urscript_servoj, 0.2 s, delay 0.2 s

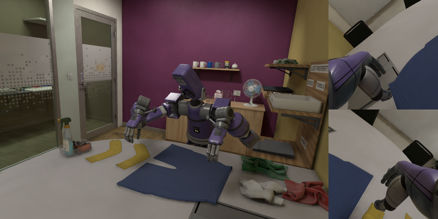R joints 104 29 -36 94 41 -103 34, 640 -170 193, 0 0 -100, 100 0 0, 47, tips 15 16 124, 21 78 125, 4 78 125, -12 78 122. L joints 102 46 -35 97 53 -96 29, 619 269 194, 1 -1 -100, -100 0 -1, 46, tips 15 -16 124, 21 -78 125, 4 -77 125, -12 -79 121. Torso joints 270. Base. Camera 1511 460 617, -87 -45 -22, -47 88 4
servoj([1.8204, 0.5065, -0.6322, 1.6353, 0.7144, -1.7931, 0.5921]) # right
rq_move(130) # right
set_thumb([0.015, 0.016, 0.124]) # right
set_index([0.021, 0.078, 0.125]) # right
set_middle([0.004, 0.078, 0.125]) # right
set_ring([-0.012, 0.078, 0.122]) # right
servoj([1.7831, 0.7952, -0.6035, 1.6899, 0.9212, -1.6834, 0.5094]) # left
rq_move(133) # left
set_thumb([0.015, -0.016, 0.124]) # left
set_index([0.021, -0.078, 0.125]) # left
set_middle([0.004, -0.077, 0.125]) # left
set_ring([-0.012, -0.079, 0.121]) # left
set_torso([0.270])
set_base([0.000, 0.000, 0.0000])

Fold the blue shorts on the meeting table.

servoj([1.8089, 0.4592, -0.6675, 1.5256, 0.6657, -1.6992, 0.5659]) # right
rq_move(131) # right
set_thumb([0.015, 0.017, 0.124]) # right
set_index([0.021, 0.078, 0.126]) # right
servoj([1.7354, 0.7923, -0.6120, 1.6593, 0.8940, -1.6177, 0.4897]) # left
rq_move(132) # left
set_index([0.021, -0.077, 0.125]) # left
set_ring([-0.012, -0.078, 0.121]) # left
set_base([0.000, 0.000, -0.0001])
